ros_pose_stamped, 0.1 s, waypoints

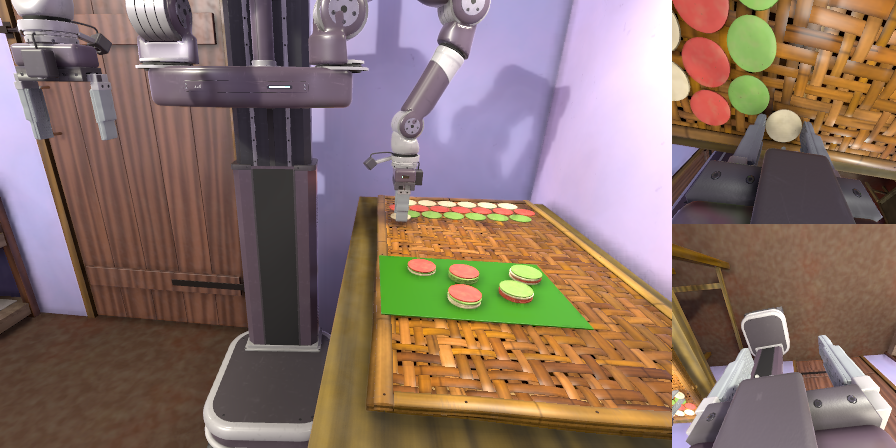R 347 -224 302, 0 0 -100, 0 -100 0, 94. L 33 356 61, 0 0 -100, 100 -7 0, 50. Base. Camera 924 198 377, -93 -1 -37, -2 100 1
right_pose: {position: {x: 0.3466, y: -0.2236, z: 0.3020}, orientation: {x: 1.000, y: 0.000, z: -0.001, w: 0.000}}
right_gripper: {position: 0.0940}
left_pose: {position: {x: 0.0327, y: 0.3555, z: 0.0614}, orientation: {x: -0.733, y: -0.680, z: -0.002, w: 0.002}}
left_gripper: {position: 0.0502}
base: {forward: 0.0000, left: 0.0000, turn_left: 0.000}

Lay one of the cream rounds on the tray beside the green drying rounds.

right_pose: {position: {x: 0.3458, y: -0.2236, z: 0.3022}, orientation: {x: 1.000, y: 0.000, z: -0.001, w: 0.000}}
left_pose: {position: {x: 0.0324, y: 0.3553, z: 0.0566}, orientation: {x: -0.733, y: -0.681, z: -0.003, w: 0.000}}
left_gripper: {position: 0.0500}
base: {forward: -0.0001, left: 0.0001, turn_left: 0.000}
